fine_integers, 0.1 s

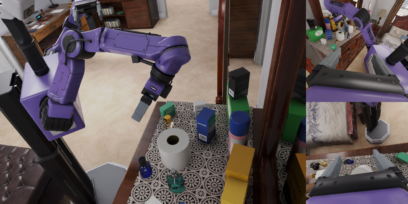R 358 -440 198, -58 14 -80, 53 81 -25, 94. L 314 60 354, -20 -91 -35, -98 21 2, 94. Camera 276 -986 669, 17 75 -64, 92 -35 -18
35768,-44014,19793,-8135,-23673,825,9400,31410,5958,35381,12942,-15738,8709,9400

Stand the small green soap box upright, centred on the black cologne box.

37033,-42575,18702,-3639,-23831,1467,9000,31363,5983,35400,12937,-15740,8712,9400
